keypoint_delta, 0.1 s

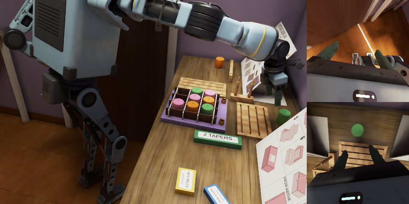R 484 528 854, 26 97 1, 7 -1 -100, 64. L -336 810 1375, 48 84 26, 57 -7 -82, 110. Base. Camera 1447, 2 55 83, 100 -3 0

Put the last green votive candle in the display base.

R539509498526493503517494493 L500500500 B500500500
